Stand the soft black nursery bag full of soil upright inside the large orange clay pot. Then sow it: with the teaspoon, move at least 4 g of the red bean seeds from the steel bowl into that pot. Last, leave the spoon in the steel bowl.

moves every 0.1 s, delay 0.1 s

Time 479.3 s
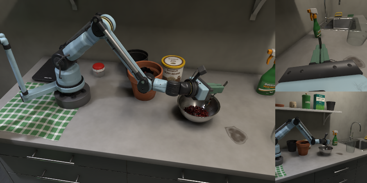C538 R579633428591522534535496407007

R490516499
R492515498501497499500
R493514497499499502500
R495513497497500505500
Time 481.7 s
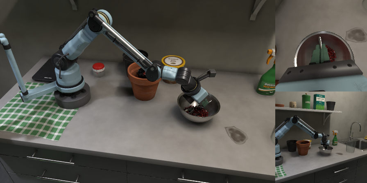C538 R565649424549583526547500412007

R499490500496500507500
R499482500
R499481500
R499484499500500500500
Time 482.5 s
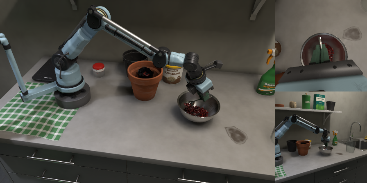C538 R564641424542588522547499412007

hold
hold
R498497503500499501500
R495492506499498502500
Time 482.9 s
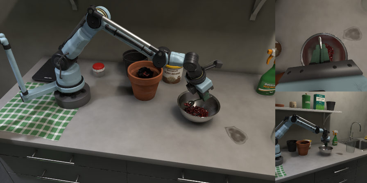C538 R564641424542588522547500412007

R491485512498495503500
R488479517498493504500
R484475523497492505500
R481473526497491505500
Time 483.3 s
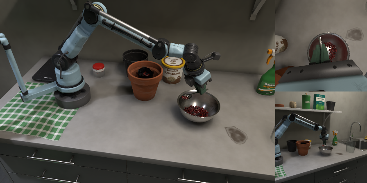C538 R560635429537590523553500415007

R477475529497489505500
R475480532498488504500
R470487537498486502500
R466493541499484501500
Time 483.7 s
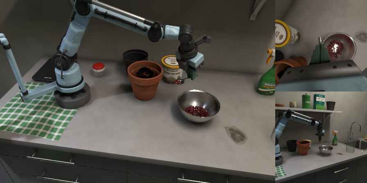C538 R551626441528593523565500424007

R463497543500483501500
R462498544500483501500
R462499543501483500500
R462498542502483499500
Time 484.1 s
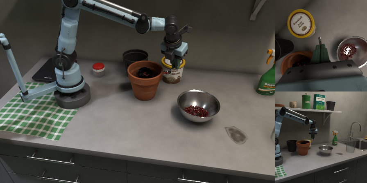C538 R536624458521594528581499441007

R463498539504483498500
R465498537506484498500
R468497533508486497500
R470497530510487496500
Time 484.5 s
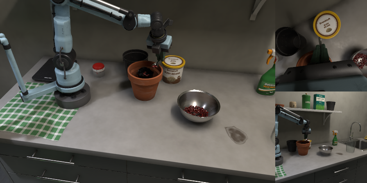C538 R520623475516590540593499463007

R476498523513490496500
R482499516515492496500
R489500507517496495500
R495499501518498495500
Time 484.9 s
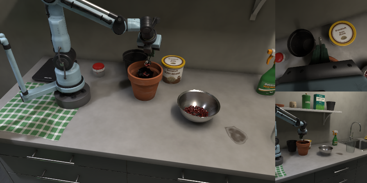C538 R512623482517579559596499474007

R498497497520499495500
R499493496520500495500
R498490495520500494500
R498489494519500494500
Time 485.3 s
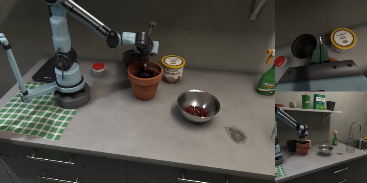C538 R511621481521562576596499474007

R498488492520500494500
R498487491520500495500
R497486489521500495500
R496485487522500494500
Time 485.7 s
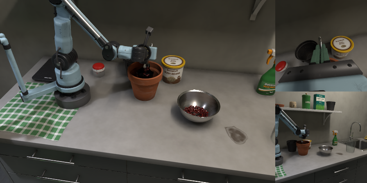C538 R511616478525537590596499473007

R496484485523500493500
R496485484522499494500
R496486484522499494500
R496488485520500495500
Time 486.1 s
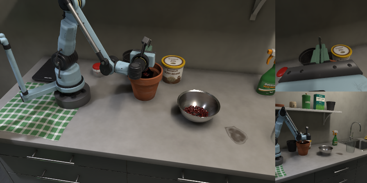C538 R509609471527501596596499473007

R496492488515500496500
R497495492509500497500
R499498496505500498500
hold
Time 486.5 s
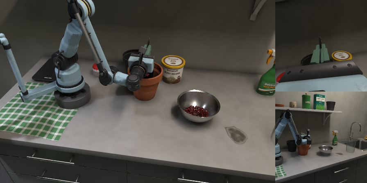C538 R507607467527485595596498473007

hold
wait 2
R501499503496500501500
R502498505491500503500
R503498509484500505500
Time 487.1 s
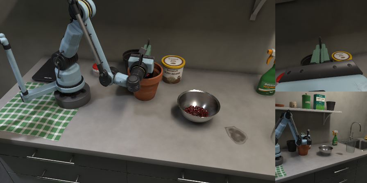C538 R508607468526486595596498473007

R505499510479500506500
R512499508476502507500
R521500504476506507500
R535501495479510506500
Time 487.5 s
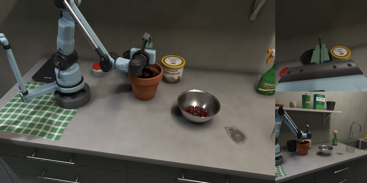C538 R511606471528518594596499472007

R545502486484514505500
R551502478490516504500
R553503473495517503500
R551508469497517502500
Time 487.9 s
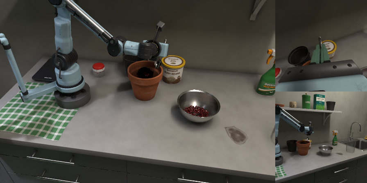C538 R529607466542539582589498455007

R547513466496518502500
R542521463494518505500
R539526461492518507500
R536530459491518509500
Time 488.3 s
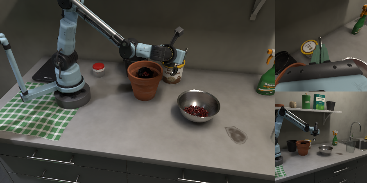C538 R547613452557547568577499436007

R534531457491519510500
R533532456491518510500
R531533457492517511500
R524535462493515511500
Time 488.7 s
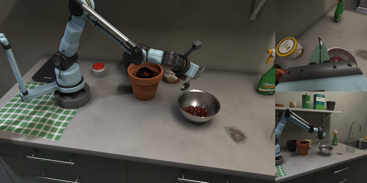C538 R561625435563562546559499420007

R515537470494512510500
R505537481494507509500
R499536490495503508500
R496530496497501506500
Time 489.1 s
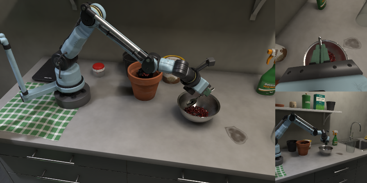C538 R566639425560574532548499412007

R497522499499500503500
R499516500
R501512500
R501508500
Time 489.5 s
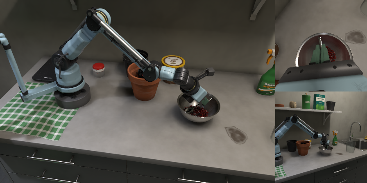C538 R565648424557576530548499412007

R501505501
R500504500
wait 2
R500504501499500501516
hold
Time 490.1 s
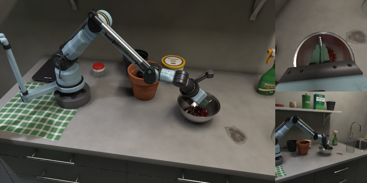C538 R565649424558576531548499412007

hold
hold
hold
R500500500
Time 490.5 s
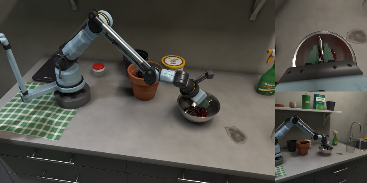C538 R565650424557577530548499412023

R499498499
R498494498
R495487498
R491480497500500501500
R483474496499500502500
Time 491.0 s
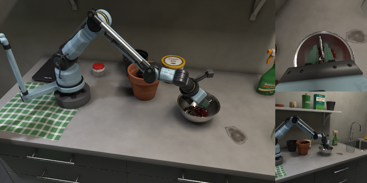C538 R564647424557577530548499412023

R476469496498500504500
R469466497498500505500
R466466498498500506500
R469470498498500506500
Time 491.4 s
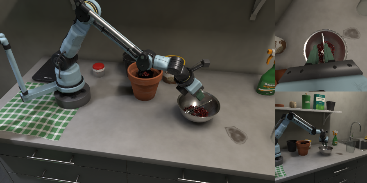C538 R556636422553580528548499412023

R477478499498500505500
R487487499
R494494500
hold
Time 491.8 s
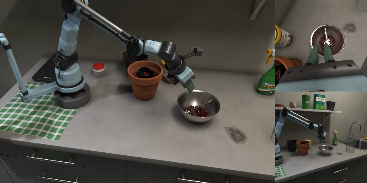C538 R545626422548584526547500412023

hold
hold
hold
hold
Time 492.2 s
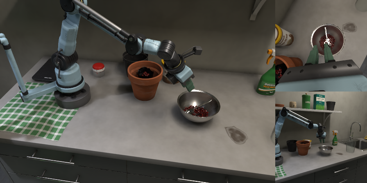C538 R545626422548584526548500412023

hold
hold
hold
hold
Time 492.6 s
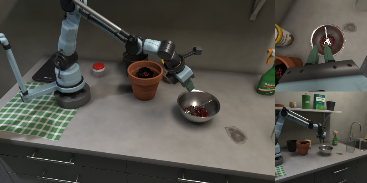C538 R545626422548584526548500412023

done
